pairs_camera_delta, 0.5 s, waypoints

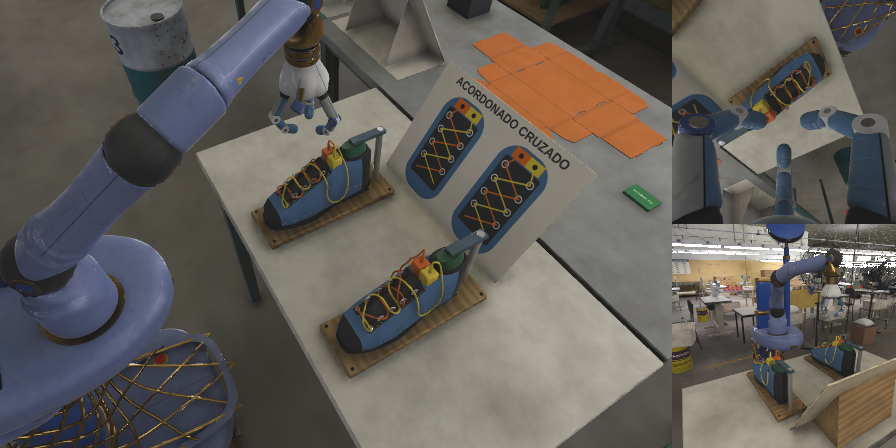R -56 -190 881, 1 61 79, -83 -44 35, 41, tips 0 -29 133, 24 14 134, -24 14 133. Base. Camera 856, 0 -61 -79

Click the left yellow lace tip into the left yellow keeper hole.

position x=-42 y=+1 z=-38 rotation rx=-0.1 ry=-0.4 rz=+0.3 grip=+19 thumb thumb_x=+0 thumb_y=-9 thumb_z=+6 index index_x=+8 index_y=+4 index_z=+6 middle middle_x=-8 middle_y=+4 middle_z=+6 | base forward=+0 left=+0 turn_left=+0.0
